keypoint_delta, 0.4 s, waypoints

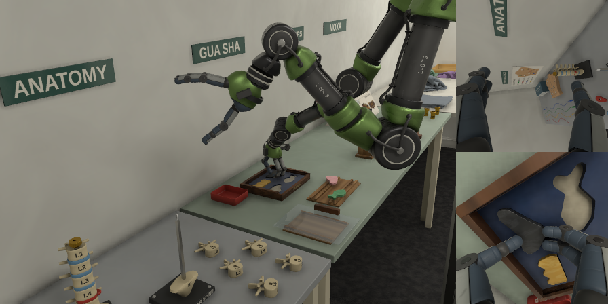R 153 703 1652, 0 100 0, 52 0 -85, 28, tips 0 -23 129, 12 23 131, -12 22 131. L -86 218 914, -95 32 3, 32 95 0, 126, tips 0 75 145, 12 -74 147, -12 -74 147. Base. Camera 722, -2 33 94, 100 6 0

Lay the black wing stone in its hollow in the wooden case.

R500496500497500505504500494t500496500i500504500m500505500 L500500500 B500500500
